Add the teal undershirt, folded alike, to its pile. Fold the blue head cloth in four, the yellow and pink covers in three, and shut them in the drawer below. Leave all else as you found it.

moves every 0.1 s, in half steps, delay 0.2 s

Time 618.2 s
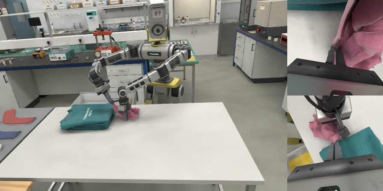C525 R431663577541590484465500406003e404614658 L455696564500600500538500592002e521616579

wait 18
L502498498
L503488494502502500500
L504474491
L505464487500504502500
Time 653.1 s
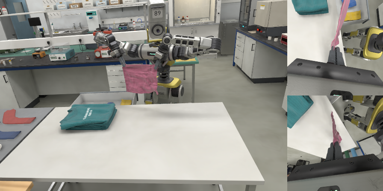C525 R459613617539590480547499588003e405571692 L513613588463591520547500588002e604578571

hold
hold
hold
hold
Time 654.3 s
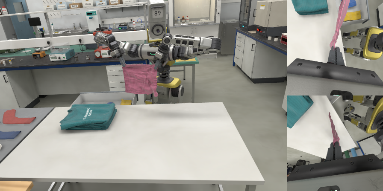C525 R459613617539590480547499588003e405571692 L513613588463591520547500588002e604578571

R500500502 L504500499 B483499547
B478499558
R498500500 B476499566
L502500498 B475498569
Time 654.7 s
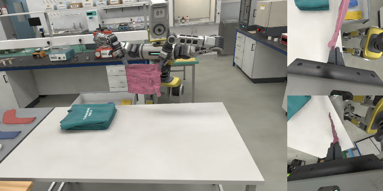C525 R467613614541590484537499593003e406570682 L524614591461591516537500593002e619578588

B476498567
B478499559
B483499548
L500500498 B488499534
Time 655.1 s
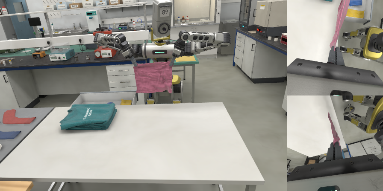C525 R482613613543590492521499598003e409570670 L542614601459591509520500598002e634578611

R494500499 B494500517
L498500498
R494500499
hold
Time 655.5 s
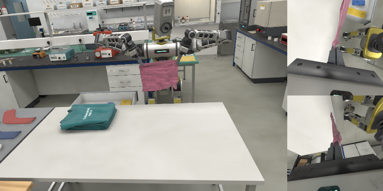C525 R490613614543590496510499600003e412570663 L552613608458591504510500600002e642578628

hold
hold
hold
R500500500500500500500 L500500500500500500500
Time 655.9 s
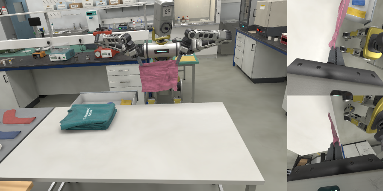C525 R490613614543590496510499599003e412571663 L552613608458591504510500600002e642578627

hold
hold
hold
hold
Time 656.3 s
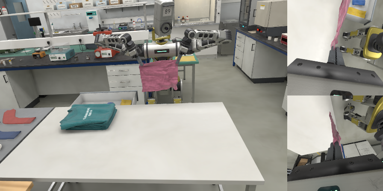C525 R490613614544590496511499599003e412571663 L552613608458591504510500600002e642578627

hold
hold
hold
hold
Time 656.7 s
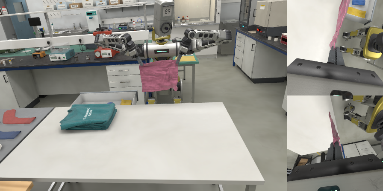C525 R490613614544590496511499599003e412571663 L552613608458591504510500600002e642578627

hold
hold
hold
hold
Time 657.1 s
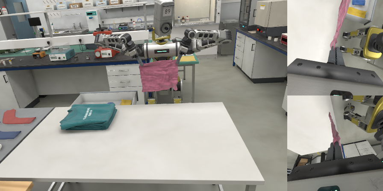C525 R490613614544590496511499599003e412571663 L552613608458591504510500600002e642578627

hold
hold
hold
hold
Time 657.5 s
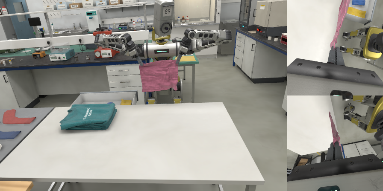C525 R490613614544590496511499599003e412571663 L552613608458591504510500600002e642578627

hold
R498512508504498503500 L501512506502500498500
R501526516507498503500 L501528516507500497500
R501544525509498506500 L501544525511500498500
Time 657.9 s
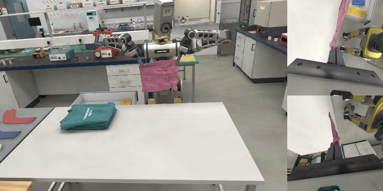C525 R490613614544590496511499599003e412571663 L552613608458591504510500600002e642578627

R502556531513498507500 L502556531511500496500
R504562531515498507500 L502564531513500494500
R503564525515498507500 L501566525513500494500
R500566518513498505500e503506482 L500566518513500496500
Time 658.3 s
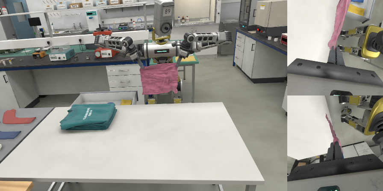C525 R491622619542591502510493599003e412572662 L552622613461592510510494599002e642580627

R499566514512500502500e501510482 L501568515513500498500
R500568512510500500500e502514480 L502570513511500498500
R500568508510500500500 L502570511511500498500
R499566506510500500500 L501566506510500500500
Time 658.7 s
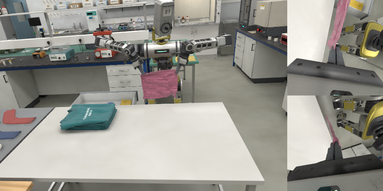C525 R492636623539591511510484598003e412575658 L552636617464591518509484598002e642585624

R500560502508500500500e499536473 L500560502508500500500
R498554491 L500554492
R496550477 L498550477502500500500
R496546458 L498544459
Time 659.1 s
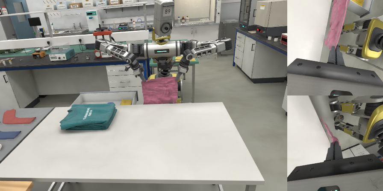C525 R492650625539590518510476597003e412580653 L552650619465590525510477597002e641592621

R495542444 L497542444e481512480
R494540438500500500500 L494540436
R492540437 L494540436
R493540442e515530466 L495540442
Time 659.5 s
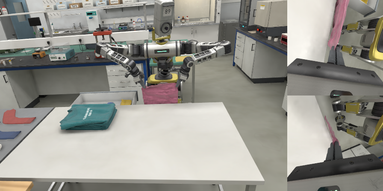C525 R491661615539590518510476597003e416585643 L551661609465590526510476597002e637596616

R495542444498500500500e514534468 L494540446498500500500
R494542446 L494540446496500499500
R494542446496500501500 L496542446
R494540446 L496542446498498500500
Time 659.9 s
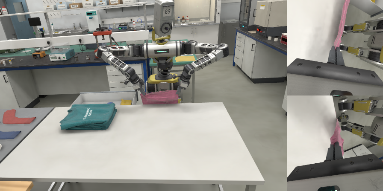C525 R490669604540590518510476597003e419590638 L550669598465590526510476597002e632599613

R494538446496500501500 L496538446496498501500
R492538446496500501500 L495536444494500501500
R493536444494500501500 L495536444494500501500
R493534442492500500500 L495534442492500500500
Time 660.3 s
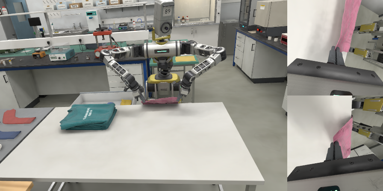C525 R489678592539590516510478597003e424596631 L549678586465590524510478597002e627604609

R493534440491500502500 L495534440490500500500
R493532440489500502500 L494532438490500500500
R494530438489500502500e531520477 L494530438489498502500
R492526435487500502500e530518479 L494524436487498502500
